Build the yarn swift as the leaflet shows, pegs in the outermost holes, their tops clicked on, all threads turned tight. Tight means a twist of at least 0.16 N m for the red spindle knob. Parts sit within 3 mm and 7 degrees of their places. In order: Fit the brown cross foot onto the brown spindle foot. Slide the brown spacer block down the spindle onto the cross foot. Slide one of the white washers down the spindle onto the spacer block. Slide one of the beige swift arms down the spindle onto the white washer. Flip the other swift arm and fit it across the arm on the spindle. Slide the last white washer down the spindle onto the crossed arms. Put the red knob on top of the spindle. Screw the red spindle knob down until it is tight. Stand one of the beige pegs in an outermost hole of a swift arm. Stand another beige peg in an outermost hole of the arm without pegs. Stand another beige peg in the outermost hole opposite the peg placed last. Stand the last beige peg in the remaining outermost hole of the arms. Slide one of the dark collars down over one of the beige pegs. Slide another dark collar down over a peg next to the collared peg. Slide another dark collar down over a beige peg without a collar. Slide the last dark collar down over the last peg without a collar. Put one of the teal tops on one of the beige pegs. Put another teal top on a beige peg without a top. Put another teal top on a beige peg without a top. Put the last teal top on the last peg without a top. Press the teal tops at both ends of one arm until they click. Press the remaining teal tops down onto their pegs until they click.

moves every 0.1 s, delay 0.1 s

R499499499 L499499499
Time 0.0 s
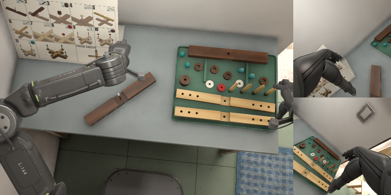C575 R596698298500600500512500599081t513490603i518589604m503590605r489590602l476588586e617670205 L487721339500600500488500401081t513510603i518411604m503410605r489410602l476412586e416671282

R499504502503499499500t500506501i500494501m500494500r500494500l500496502
R498511507507498498500t500511501i500489501m500488500r500488500l500491504
R497518510512496497500t500511501i500487501m500488500r500488500
R495522511518494497500t500505500i500496500m500495500r500496500l500495503
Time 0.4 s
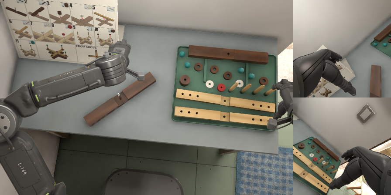C575 R596699300501600504511496599070t513498605i518580606m503581605r490581602l476581589e618671205 L487721339500600500488500401081t513510603i518411604m503410605r489410602l476412586e416671282

R494524510522492497500t500504500i500497500m500496500r500496500l501496502
R493525509525491498500t500506500i500498500m500498500
R491527510525490499500t501518500i500491500m500495500
R487529514525490502500t500503500i500499500m500499500e515624519
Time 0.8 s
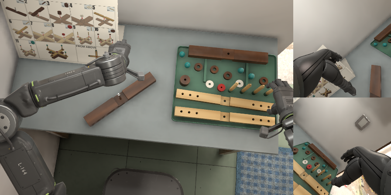C575 R595707304503597526503474596058t513505605i518575606m503576605r490576602l477577591e623684203 L487721339500600500488500401081t513510603i518411604m503410605r489410602l476412586e416671282

R485535524520491505500t500496500e506609524
R485542535513493510500e497583530
R488546546502496511500e489561544
R491545553491500511500
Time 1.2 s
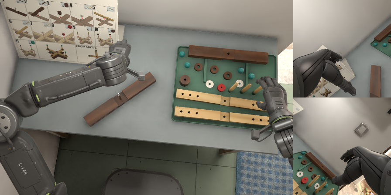C575 R591718312494589545497455589057t513505605i518574606m503575605r490575602l477576591e627716209 L488721339500600500488500401081t513510603i518411604m503410605r489410602l476412586e416671282

R494543559483503509500
R497541562477505507500
R500540563476507504500e470509579
R503541564476507500500e471490573
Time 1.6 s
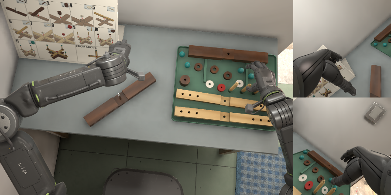C575 R590732330485594529504471596058t513504605i518574606m503575605r490575602l477576591e620732229 L488721339500600500488500401081t513510603i518411604m503410605r489410602l476412586e416671282

R507542563479507496500e471480566
R512542563482507493500e465480564
R514544560486505491500
R515546558490504489500
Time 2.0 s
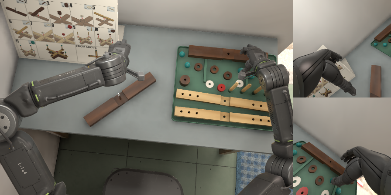C575 R592745350489599508509493599058t513504605i518574606m503575605r490575602l477576591e611729251 L487721339500600500488500401081t513510603i518411604m503410605r489410602l476412586e416671282

R512545548494502489500
R509541535
R506530520499501495500
R504518509500501497500
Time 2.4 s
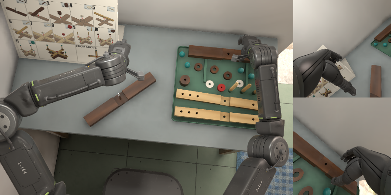C575 R595759364498600500510500599058t513504605i518574606m503575605r490575602l477576591e598726266 L487721340500600500488500401081t513510603i518411604m503410605r489410602l476412586e416671282

hold
hold
hold
hold
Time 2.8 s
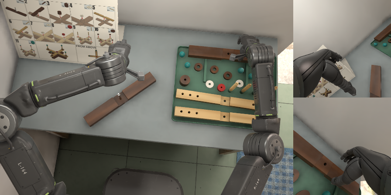C575 R596762366500600500511500599058t513504605i518574606m503575605r490575602l477576591e595727268 L487721339500600500488500401081t513510603i518411604m503410605r489410602l476412586e416671282

hold
R500499499
R500501499
R500507499
R501515499
R501523499
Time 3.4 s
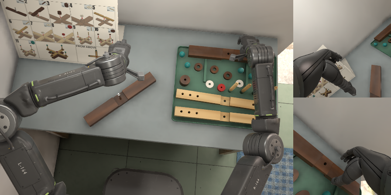C575 R596763366500600500511500599058t513504605i518574606m503575605r490575602l477576591e594727268 L487721339500600500488500401081t513510603i518411604m503410605r489410602l476412586e416671282

R500527499
R499526499
R499521498
hold
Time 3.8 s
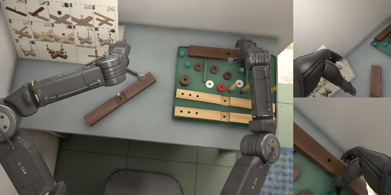C575 R597771366500600500511500599058t513504605i518574606m503575605r490575602l477576591e593730268 L487721339500600500488500401081t513510603i518411604m503410605r489410602l476412586e416671282

R500506498
hold
hold
hold
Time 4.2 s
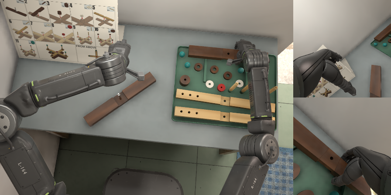C575 R597774366500600500511500599058t513504605i518574606m503575605r490575602l477576591e593732268 L487721339500600500488500401081t513510603i518411604m503410605r489410602l476412586e416671282

hold
hold
R499498498
hold
R499498498
R499498498
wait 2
Rt500499500i500501500m500499500l500499500
Rt500503500i500496500m500495500r500495500l500494500
Ri500496500
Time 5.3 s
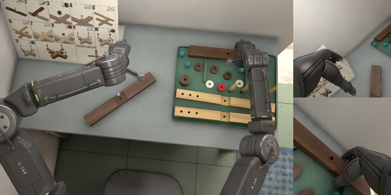C575 R597774366500600500511500599058t513504605i518575606m503574605r490575602l477575592e593732268 L487721339500600500488500401081t513510603i518411604m503410605r489410602l476412586e416671282

Rm500495500r500495500l500495500
Rt500503500i500496500m500495500r500495500l500494500
Rt500503500i500496500m500495500r500495500l500494500
Rt500503500i500496500m500495500r500495500l500495500
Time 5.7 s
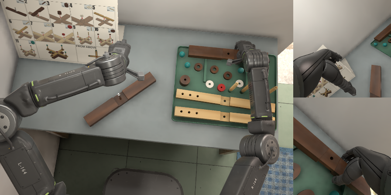C575 R597774366500600500511500599048t513508605i518569606m503568605r490568602l477566592e593732268 L487721339500600500488500401081t513510603i518411604m503410605r489410602l476412586e416671282

Rt500504500i500495500m500495500r500495500l500495500
Rt500504500i500495500m500495500r500495500l500495500
Rt500499500i500494500m500500499r500495500l500495500
Ri500494500m500501500r500500499l500501500
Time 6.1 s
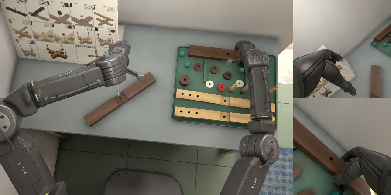C575 R597774366500600500511500599041t513509605i518564606m503563606r490563602l477561592e593732268 L487721339500600500488500401081t513510603i518411604m503410605r489410602l476412586e416671282

Rt500510499i500496499m500497499r500499500l500500501
Rt501526495i500491497m500493498r500497499l500499500
Rt502537489i500484495m500490497l500498500
Rt503537488i499482495m500490497r500495499
R499495498t502537488i499480494m500488497l500498500
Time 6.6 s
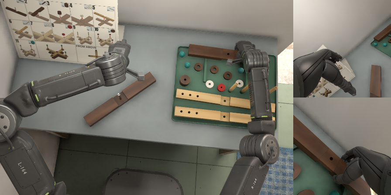C575 R597774366500600500511500599038t514511604i518562605m503562605r489562602l477560592e593732268 L487721339500600500488500401081t513510603i518411604m503410605r489410602l476412586e416671282

R499490498
R499478499
R499465499m501489497r501495499l501497500
R495451496500497501500
